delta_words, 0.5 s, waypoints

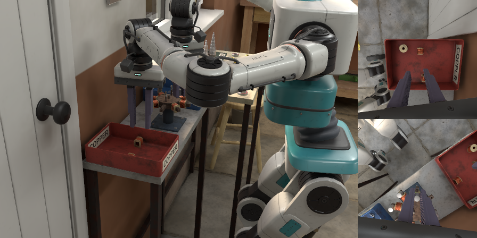R 19 476 1148, 0 100 0, -88 0 -47, 14. L -89 511 1000, 0 100 0, -99 0 16, 32. Base. Camera 619, 2 44 90, 100 -4 0

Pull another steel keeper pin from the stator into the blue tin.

R left 11 up 21 away 102 tipaway 2 ccw 15 tipleft 4 close 14 L right 74 up 23 away 115 ccw 27 B500500500
